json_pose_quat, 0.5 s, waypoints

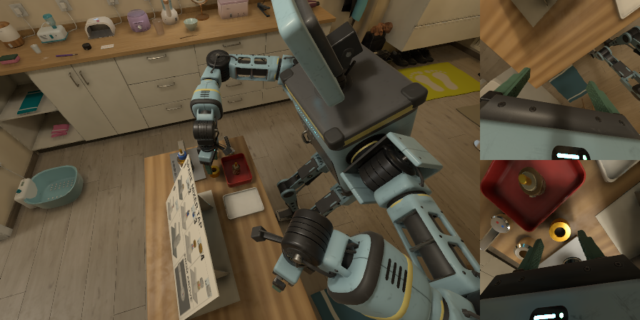R 495 -109 70, 0 -1 -100, 47 88 -1, 68. L 383 371 240, 0 0 -100, -78 -63 0, 110. Base. Camera 515 457 825, -15 -59 -80, -96 28 -3
{"right": {"position": [0.495, -0.109, 0.070], "rotation": [0.000, -0.245, -0.970, 0.004], "gripper": 0.068}, "left": {"position": [0.383, 0.371, 0.240], "rotation": [0.001, 0.902, -0.431, -0.001], "gripper": 0.110}, "base": [0.000, 0.000, 0.000]}

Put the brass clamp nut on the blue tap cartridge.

{"right": {"position": [0.496, -0.110, 0.021], "rotation": [0.000, -0.198, -0.980, 0.004]}, "left": {"position": [0.383, 0.371, 0.239], "rotation": [0.001, 0.903, -0.431, -0.001]}}
